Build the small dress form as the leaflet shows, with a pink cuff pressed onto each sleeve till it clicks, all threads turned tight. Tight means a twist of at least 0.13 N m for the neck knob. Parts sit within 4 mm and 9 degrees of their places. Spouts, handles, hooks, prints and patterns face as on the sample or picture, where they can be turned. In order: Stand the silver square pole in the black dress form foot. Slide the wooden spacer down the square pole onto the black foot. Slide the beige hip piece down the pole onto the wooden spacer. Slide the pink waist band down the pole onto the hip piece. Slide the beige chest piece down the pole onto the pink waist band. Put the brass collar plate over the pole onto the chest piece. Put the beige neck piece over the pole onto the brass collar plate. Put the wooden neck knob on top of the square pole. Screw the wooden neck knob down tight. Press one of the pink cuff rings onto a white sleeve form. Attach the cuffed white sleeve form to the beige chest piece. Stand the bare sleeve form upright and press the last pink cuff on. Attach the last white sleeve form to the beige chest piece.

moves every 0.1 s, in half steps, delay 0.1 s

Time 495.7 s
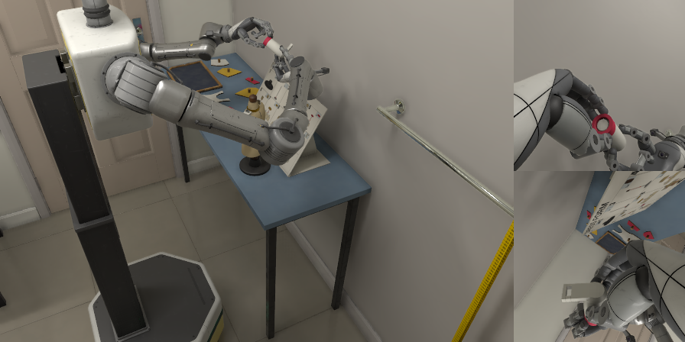C540 R520672629465448578477586546028t515527634i526572636m507572635r489544564e512672493 L506663639572534440439572467027t515471634i526427636m507427635r489454560e370686668

R498498497t501517496r500501497 Lt500501500i500499500m501500500
Rt501517496 Lm500499500
Rt501517496r500501499 Li500499500m500499500
Rt501517496r500502499 Lt500500499i500499500m500499500
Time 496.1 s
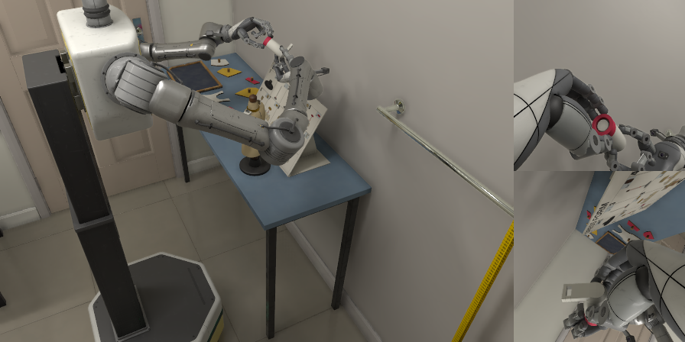C540 R520672629465448578477586546028t515527634i526572636m507571635r489545561e512672493 L506663639572534440439572467031t515473634i526425636m507426635r489454560e370686668

Rt501517496 Lt500502500i500497500m500497500
Rt501517496 Lt499507500i500494500m500493500r500501503
Rt501517496 Lt499509500i499493500m500491500r500501506
Rt501517496 Lt499506500m500495500r500501506
Rt501517496 Lr500501506
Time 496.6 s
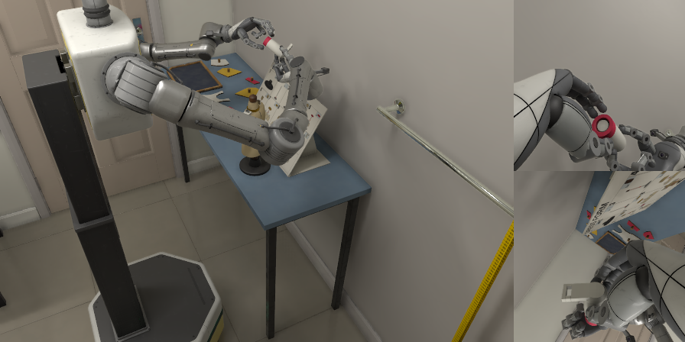C540 R520672629465448578477586546028t515527634i526572636m507571635r489547560e512672493 L506663639572534440439572467043t514479634i526419636m507419635r489455563e370686668

Rt501517496 Lr500501505
Rt501517496 Lr500501504
Rt501517496 L490494503
Rt501517496m500493498 L480490514
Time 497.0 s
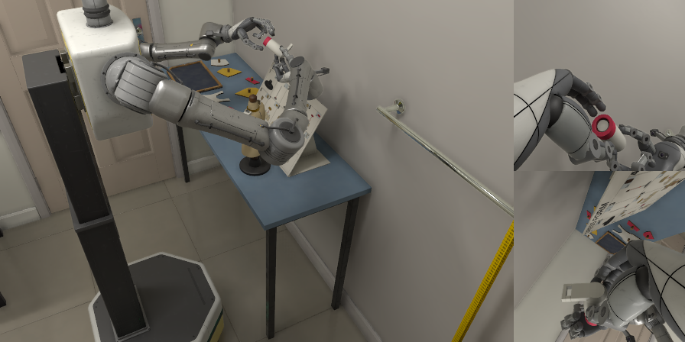C540 R520672629465448578477586546028t515527634i526572636m507571635r489547560e512672493 L506663639572534440439572467048t513481634i525417636m507417635r489456570e370686668

Rt501517496 L466482525
Rt500517496 L457478533
Rt500516495 L459480529
Rt500516495 L472486519
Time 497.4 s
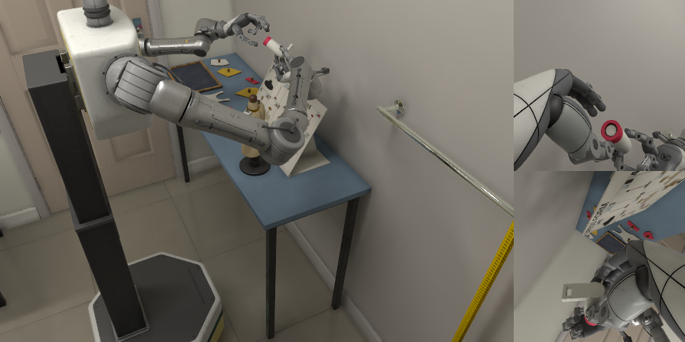C540 R520672629465448578477586546028t515527634i526572636m507572635r489547560e512672493 L500660645572534440439572467048t513481634i525417636m507417635r489456571e363680671

Rt500516496 L486490508
Rt500516496
Rt500516496
Rt500516496
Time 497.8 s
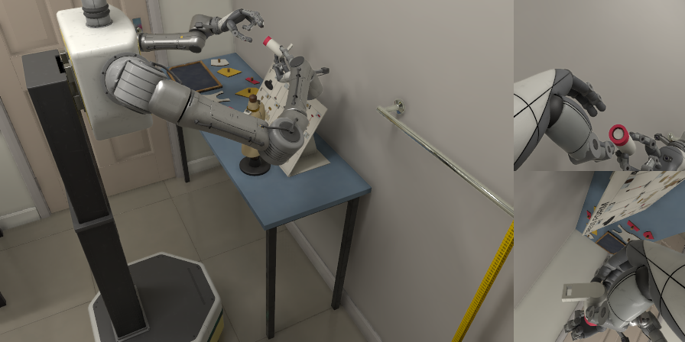C540 R520672629465448578477586546028t515527634i526572636m507572635r489547560e512672493 L496658648572534440439572467048t513481634i525417636m507417635r489456571e359677673

Rt500516496
R498498497502498496500t500516496 L498498497
R497500495504496491500t500516496
R498502492505492485500t500516496
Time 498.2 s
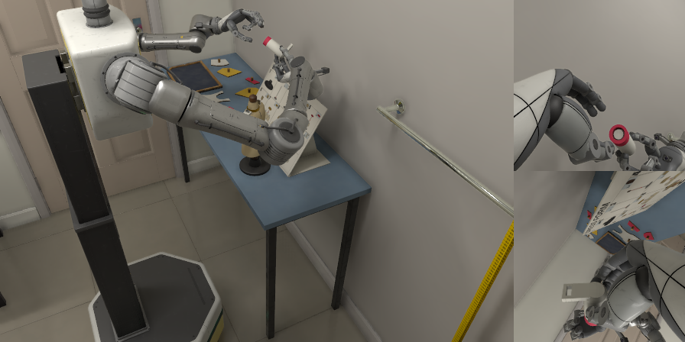C540 R520672629464448577478586547028t515527634i526572636m507572635r489547560e511672494 L496658648572534440439572467048t513481634i525417636m507417635r489456571e359677673

R498504492507490477500t500516496
R498506492509488472500t500516496
R497506490510488466500t500516496
R497506490510486466500t500516496
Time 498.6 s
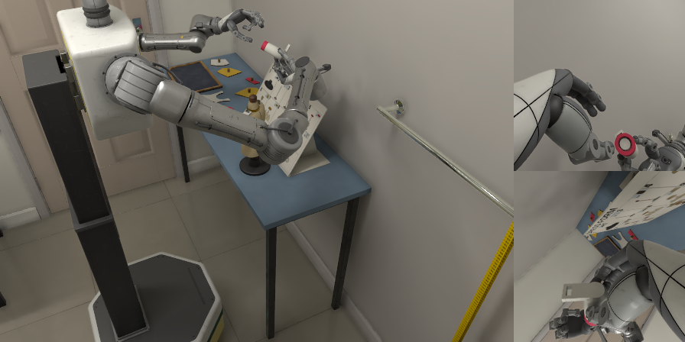C540 R519674628449452571489586550028t515527634i526572636m507572635r489547560e510673496 L496658648572534440439572467048t513481634i525417636m507417635r489456571e359677673

R497506490511486468500t500516496
R498504492511486468500t500516496e503492521
R498504492511486468500t500516496e505488520
R495504491511486468500t500516496
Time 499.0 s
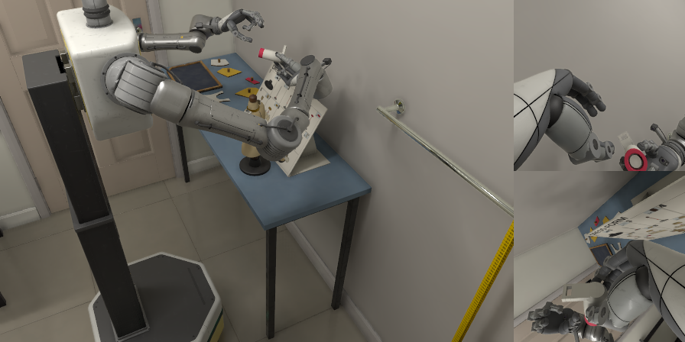C540 R518676626431461561504582557028t515527634i526572636m507572635r489547560e510673499 L496658648572534440439572467048t513481634i525417636m507417635r489456571e359677673

R495504491511484468500t500516496
R495504491511484468500t500516496
R495504491511484468500t500516496
R495504491513484467500t500516496
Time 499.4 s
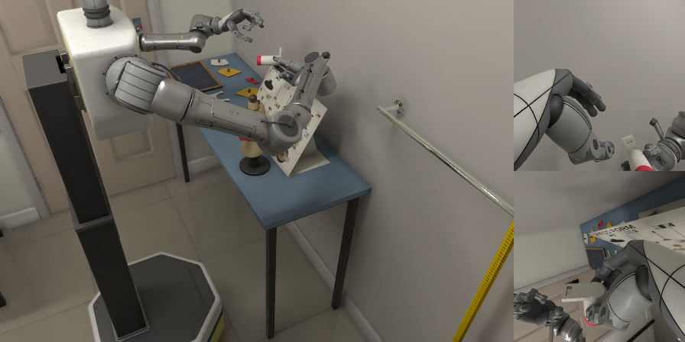C540 R517678625417474550516574565028t515527634i526572636m507572635r489547560e511671502 L496658648572534440439572467048t513481634i525417636m507417635r489456571e359677673

R495504491514482468500t500516496
R495504491512482470500t500516496
R495504491512482470500t500516496
R492504491513482471500t500516496
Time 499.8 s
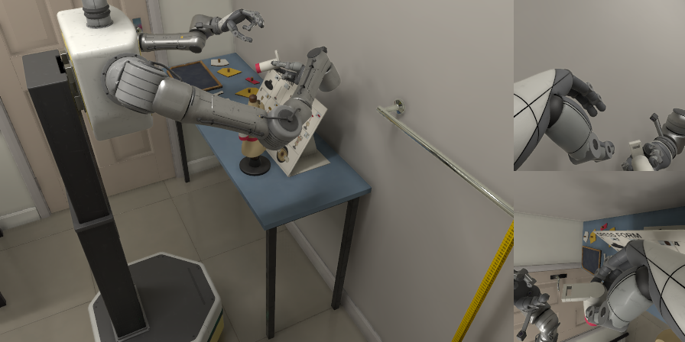C540 R516680623408490537523563574028t515527634i526572636m507572635r489547560e511669506 L496658648572534440439572467048t513481634i525417636m507417635r489456571e359677673

R492504491513482471500t500516496
R493504492513480471500t500516496
R493504492513480471500t500516496
R492504491513480471500t500516496
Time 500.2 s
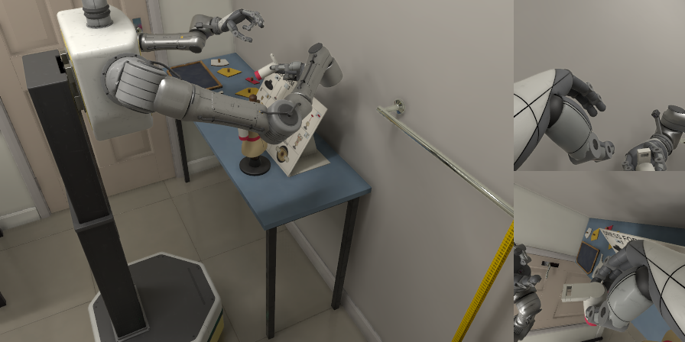C540 R514682621403508523524550583028t515527634i526572636m507572635r489547560e511667510 L496658648572534440439572467048t513481634i525417636m507417635r489456571e359677673

R492504491513480471500t500516496
R492504491514478473500t500516496
R490504492514478473500t500516496
R490504492512478474500t500516496
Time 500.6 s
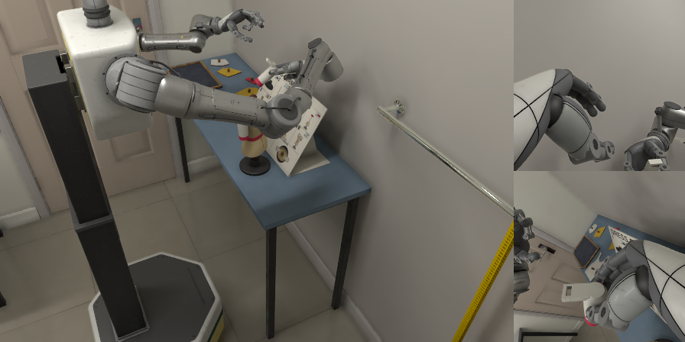C540 R513685619404528509518535592028t515527634i526572636m507572635r489547560e511664515 L496658648572534440439572467048t513481634i525417636m507417635r489456571e359677673

R489504490512476474500t500516496
R489504490515476475500t500516496
R489504490515476475500t500516496
R491504489513474476500t500516496
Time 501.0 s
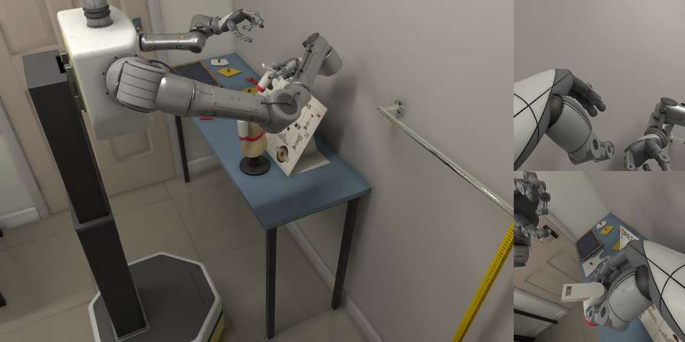C540 R511687618410543498509524597028t515527634i526572636m507572635r489547560e511663517 L496658648572534440439572467048t513481634i525417636m507417635r489456571e359677673

R489504490514474477500t500516496e501478525
R489506490513474478500t500516496
R489506490514474477500t500516496
R489506490514472477500t500516496
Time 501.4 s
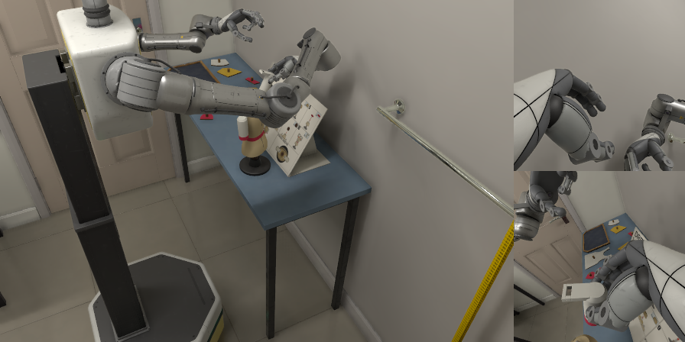C540 R510689616420558487493514599028t515527634i526572636m507572635r489547560e511660520 L496658648572534440439572467048t513481634i525417636m507417635r489456571e359677673

R488506491514472480500t499516496
R487506489514472480500t499516496
R488506488514472480500t499516496i498490497
R488504488514470480500t499516496
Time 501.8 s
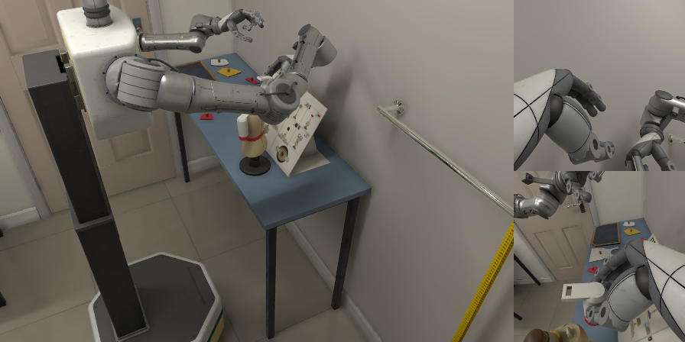C540 R509691614433571478475505597028t515527634i526572636m507572635r489547560e510659523 L496658648572534440439572467048t513481634i525417636m507417635r489456571e359677673

R488506488515470482500t499516496
R488508488513470483500t499517496i499491497
R488512488513470483500t499517496
R488518488511472484500t499517496
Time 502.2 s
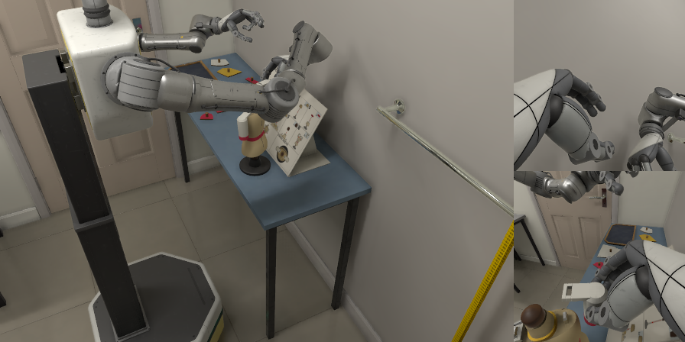C540 R507694612449582473454500589028t515527634i525572635m507571635r489547560e510658525 L496658648572534440439572467048t513481634i525417636m507417635r489456571e359677673

R489526490511476487500t499517496i499491498
R493528492508486493500t499517496
R497526495t499517496
R500516496t499516496
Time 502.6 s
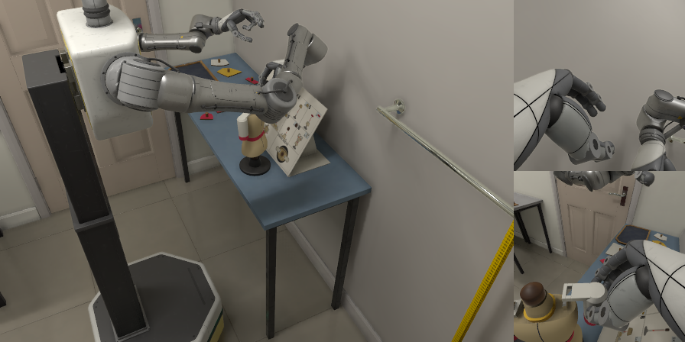C540 R506700611459587472442499582028t515527634i525572635m507571635r489547560e509659526 L496658648572534440439572467048t513481634i525417636m507417635r489456571e359677673

Rt499516496
Rt499516496
Rt499517496
R495498496t499517496
R490502492501498497500t499516496
